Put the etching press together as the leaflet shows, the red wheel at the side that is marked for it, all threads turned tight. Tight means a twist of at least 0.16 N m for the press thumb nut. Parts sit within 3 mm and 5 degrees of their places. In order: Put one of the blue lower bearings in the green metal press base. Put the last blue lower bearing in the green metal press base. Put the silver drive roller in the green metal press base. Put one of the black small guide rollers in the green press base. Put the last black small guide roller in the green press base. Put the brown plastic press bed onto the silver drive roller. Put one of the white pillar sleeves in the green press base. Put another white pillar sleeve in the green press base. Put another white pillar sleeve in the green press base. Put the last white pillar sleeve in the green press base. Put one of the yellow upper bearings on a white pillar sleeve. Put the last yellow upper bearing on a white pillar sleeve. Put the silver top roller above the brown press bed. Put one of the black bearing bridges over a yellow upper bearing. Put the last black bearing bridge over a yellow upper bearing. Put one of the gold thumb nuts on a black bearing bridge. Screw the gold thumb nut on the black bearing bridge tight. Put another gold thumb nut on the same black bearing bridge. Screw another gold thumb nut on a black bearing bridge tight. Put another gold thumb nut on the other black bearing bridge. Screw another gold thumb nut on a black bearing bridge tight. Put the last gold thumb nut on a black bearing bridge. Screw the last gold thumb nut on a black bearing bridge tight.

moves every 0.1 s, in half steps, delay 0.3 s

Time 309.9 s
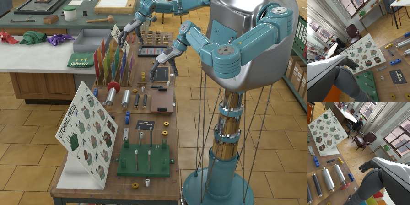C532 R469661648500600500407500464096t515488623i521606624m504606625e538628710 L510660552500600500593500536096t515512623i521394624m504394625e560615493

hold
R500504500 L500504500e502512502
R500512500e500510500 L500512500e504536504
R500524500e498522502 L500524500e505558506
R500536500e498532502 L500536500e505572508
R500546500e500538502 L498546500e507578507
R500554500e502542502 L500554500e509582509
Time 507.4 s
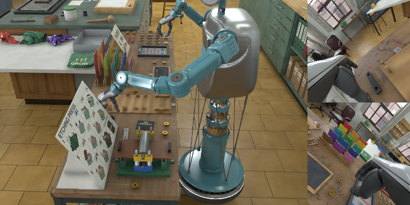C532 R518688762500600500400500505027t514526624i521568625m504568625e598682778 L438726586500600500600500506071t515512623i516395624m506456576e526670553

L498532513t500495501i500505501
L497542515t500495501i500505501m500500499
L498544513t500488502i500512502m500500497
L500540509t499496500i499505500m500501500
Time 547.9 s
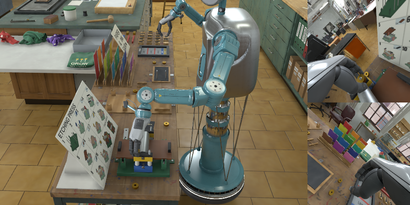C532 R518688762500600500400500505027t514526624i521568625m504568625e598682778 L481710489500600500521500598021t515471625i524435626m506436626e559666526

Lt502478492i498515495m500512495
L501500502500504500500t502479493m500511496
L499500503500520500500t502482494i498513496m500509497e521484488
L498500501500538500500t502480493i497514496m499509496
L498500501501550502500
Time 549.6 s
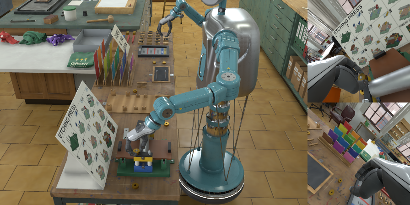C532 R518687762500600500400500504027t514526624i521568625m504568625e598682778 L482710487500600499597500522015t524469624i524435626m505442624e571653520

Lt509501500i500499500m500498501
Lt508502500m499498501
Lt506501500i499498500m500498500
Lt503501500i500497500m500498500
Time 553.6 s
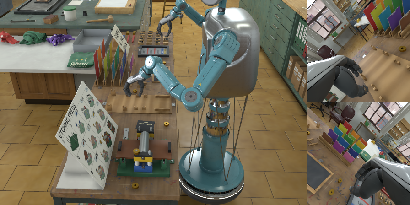C532 R518687762500600500400500505027t514526624i521568625m504568625e598682778 L473716612500600500599500485038t515480624i524427625m506426626e542689552

L492530617501506502500e473510586
L495528604501508502500e480506578
L497522580
L496514555
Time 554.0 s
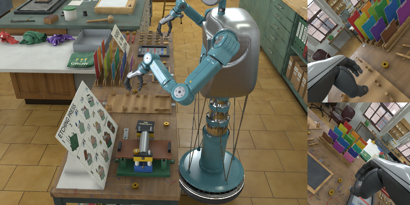C532 R518688762500600500400500505027t514526624i521568625m504568625e598682778 L471723639501600499598499480038t515480624i524427625m506426626e534695572

L498506529501502502500
hold
hold
hold
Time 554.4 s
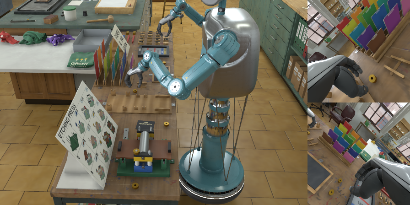C532 R518688762500600500400500505027t514526624i521568625m504568625e598682778 L470727654500600500597500477038t515480624i524427625m506426626e530696586

hold
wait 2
L501512506
L502524512
L503536517
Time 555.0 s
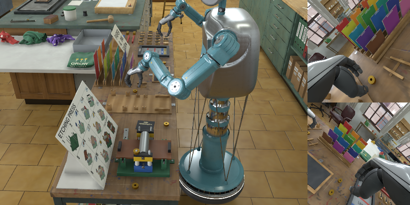C532 R518688762500600500400500505027t514526624i521568625m504568625e598682778 L470727654500600500597500476038t515480624i524427625m506426626e530696587

L503540517499500498500t500497500i500503500m500503500
L504540511t500491500i500509500m500509500
L503532505t500493500i500507500m500506500
L501518502t501493499i499503499m500504499
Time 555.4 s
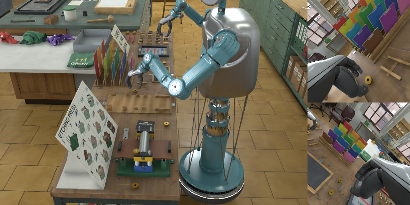C532 R518688762500600500400500505027t514526624i521568625m504568625e598682778 L471732657500600500597500476038t515480624i524427625m506426626e532697590

Lt501484496i499507498m500507497
Lt502476492i499512496m499512495
Lt502478492i499513496
Lm499511496
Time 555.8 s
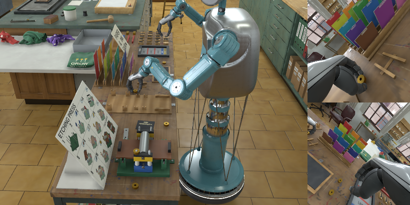C532 R518688762500600500400500505027t514526624i521568625m504568625e598682778 L471738658501600499597499476022t515471624i523434625m506434625e533698591

Lt502479493m500511496
hold
hold
hold
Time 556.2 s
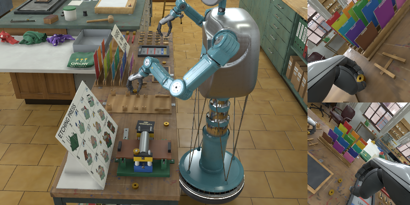C532 R518688762500600500400500505027t514526624i521568625m504568625e598682778 L471738658500600500597499476017t516468623i525436625m505436624e533698590

L500482500
L501460497
L499438482502494499500
L501428461502486499500
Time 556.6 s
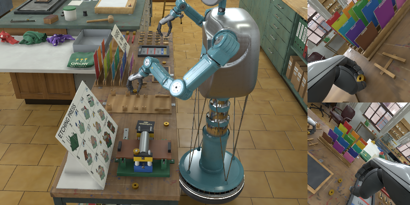C532 R518688762500600500400500505027t514526624i521568625m504568625e598682778 L471738658501600499597499476017t515468623i525436625m506436625e533698590

L503442425500476500500e497490454
L504464392498466501500e509498435
L505478378500460500500e521502431
L505480375499460498500e524502433
